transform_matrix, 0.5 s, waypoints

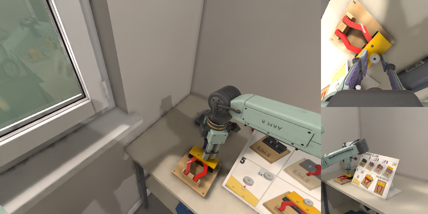R 617 35 71, -1 0 -100, 86 50 -1, 35. Base. Camera 232 39 570, 68 36 -64, 47 -89 0
matrix: -0.503 0.864 -0.006 0.617 0.864 0.503 -0.001 0.035 0.002 -0.005 -1.000 0.071; gripper: 0.035
base: 0.000 0.000 0.000

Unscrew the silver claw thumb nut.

matrix: 0.162 0.987 0.001 0.616 0.987 -0.162 -0.009 0.035 -0.008 0.003 -1.000 0.072; gripper: 0.000
